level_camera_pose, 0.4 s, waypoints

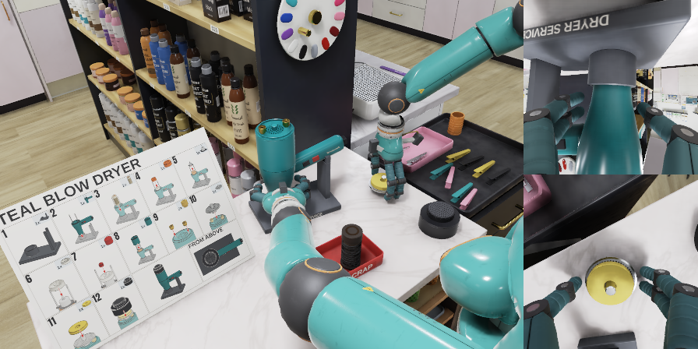R 249 711 879, -1 100 1, 22 1 -97, 81, tips 0 -50 145, 12 48 146, -12 48 147. L -10 650 814, -9 34 94, -100 -1 -9, 74, tips 0 46 145, 12 -45 147, -12 -45 147. Base. Camera 735, -5 60 80, 100 8 0
R562678470499600501522501403081t500500500i500500500m500500500 L497663453491534594400499491074t500500500i500500500m500500500 B500500500

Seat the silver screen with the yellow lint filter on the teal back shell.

R562678470499600501522501403063t500505500i500492500m500489500 L497663453491534594400499491075
